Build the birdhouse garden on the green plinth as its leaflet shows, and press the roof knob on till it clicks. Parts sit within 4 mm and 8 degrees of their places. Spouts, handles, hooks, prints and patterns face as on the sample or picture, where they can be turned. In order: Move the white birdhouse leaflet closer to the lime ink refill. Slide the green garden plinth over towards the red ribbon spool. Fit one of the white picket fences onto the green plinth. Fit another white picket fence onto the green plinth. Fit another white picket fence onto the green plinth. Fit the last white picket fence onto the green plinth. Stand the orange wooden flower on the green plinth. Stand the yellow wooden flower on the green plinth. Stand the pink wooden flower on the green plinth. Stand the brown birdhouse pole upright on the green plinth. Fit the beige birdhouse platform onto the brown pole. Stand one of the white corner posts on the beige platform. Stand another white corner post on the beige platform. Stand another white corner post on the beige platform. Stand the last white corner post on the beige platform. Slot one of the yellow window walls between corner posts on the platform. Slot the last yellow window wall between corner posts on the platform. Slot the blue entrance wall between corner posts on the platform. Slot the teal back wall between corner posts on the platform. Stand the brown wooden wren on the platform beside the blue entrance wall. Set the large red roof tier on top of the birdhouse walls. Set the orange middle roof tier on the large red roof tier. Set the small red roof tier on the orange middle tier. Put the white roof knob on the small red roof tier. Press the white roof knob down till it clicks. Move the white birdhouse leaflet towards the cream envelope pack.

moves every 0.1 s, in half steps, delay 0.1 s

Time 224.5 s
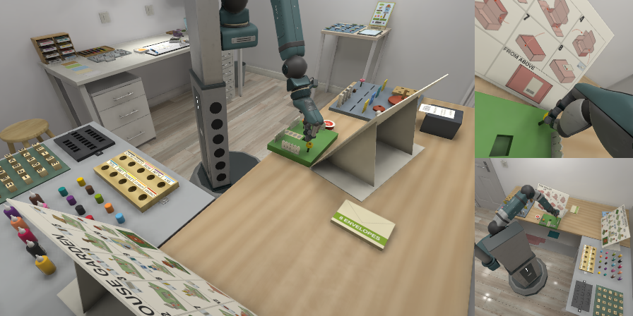C538 R560619428500600500538500407000t509546620i520546624m506544568e526494500

hold
Rt502496501
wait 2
R499504502
R499510504t502497501i501504501
R499518504
R498524503
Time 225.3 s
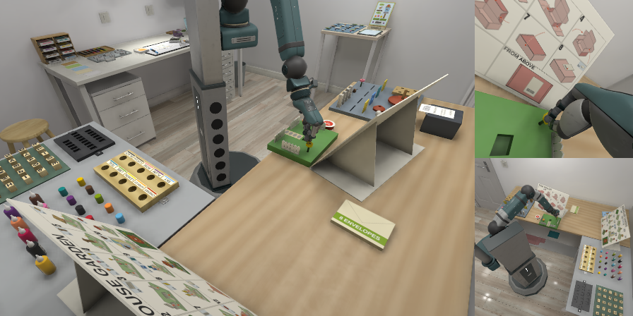C538 R559620429500600500538500407000t509544621i521545624m506544568e526495500

R498530503
R499536502t504506498i502501500m500500501
R499544502t506521492i504489493
R498550503t508535483i506479484m500500499
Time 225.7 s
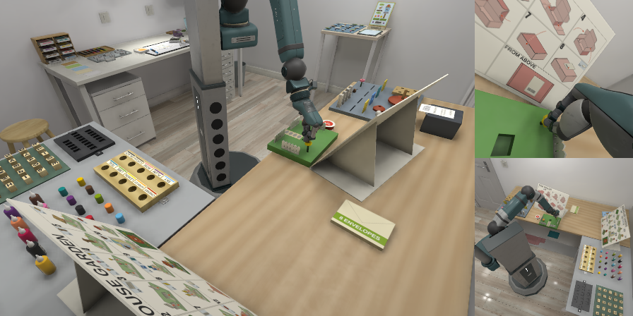C538 R559621429500600499538499407000t508541621i520537620m506544568e527496499

Rt511530485i507480484m500500497
R508538499t511520491i504489491
R511520499t510514495i501497499m500500498
R511504499t510514495
